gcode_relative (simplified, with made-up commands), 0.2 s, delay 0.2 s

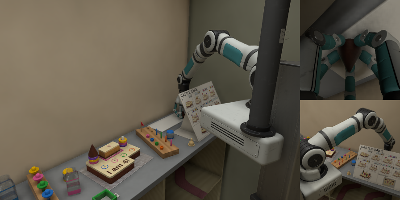R 719 -62 882, 0 0 -100, 92 38 0, 33, tips 0 -26 146, 23 -8 146, 14 19 146, -14 20 146, -24 -8 146. Camera -439 674 1441, 87 -37 -31, -40 -92 -1

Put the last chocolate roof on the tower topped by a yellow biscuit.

G91 G1 X-0.4 Y20.1 Z21.2 A0.0 B0.0 C0.0 S18.4
